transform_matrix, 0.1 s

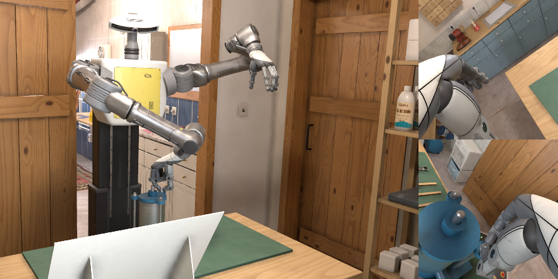R 525 -87 184, 0 0 -100, -84 -55 0, 0, tips 18 40 123, 19 62 123, 7 47 70, -11 44 62. L 521 341 553, 0 0 -100, -100 0 0, 104, tips 9 10 133, 25 -112 135, 7 -113 135, -11 -113 131. Base. Camera 1878 -829 626, -81 56 -16, 56 83 4
right matrix: 0.546 -0.838 0.005 0.525 -0.838 -0.546 -0.004 -0.087 0.006 -0.002 -1.000 0.184; gripper: 0.000; thumb: 0.018 0.040 0.123; index: 0.019 0.062 0.123; middle: 0.007 0.047 0.070; ring: -0.011 0.044 0.062
left matrix: 0.000 -1.000 -0.002 0.521 -1.000 0.000 -0.001 0.341 0.001 0.002 -1.000 0.553; gripper: 0.104; thumb: 0.009 0.010 0.133; index: 0.025 -0.112 0.135; middle: 0.007 -0.113 0.135; ring: -0.011 -0.113 0.131
base: 0.000 0.000 0.000

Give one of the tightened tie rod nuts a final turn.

right matrix: 0.424 -0.906 -0.002 0.525 -0.906 -0.424 -0.004 -0.088 0.003 0.004 -1.000 0.183; thumb: 0.021 0.070 0.105; index: 0.026 0.035 0.104; middle: 0.007 0.048 0.069; ring: -0.011 0.045 0.061
left matrix: 0.000 -1.000 -0.002 0.521 -1.000 0.000 0.001 0.341 -0.001 0.002 -1.000 0.553
